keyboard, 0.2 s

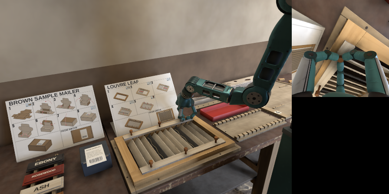R 182 524 885, 0 100 0, 39 0 -92, 12, tips 0 -13 135, 12 7 135, -13 7 135. Base. Camera 1369, -3 38 92, 100 8 0

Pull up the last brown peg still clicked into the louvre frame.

> x12 thumb 0 6 -4 index -8 -5 -8 middle 9 -5 -8
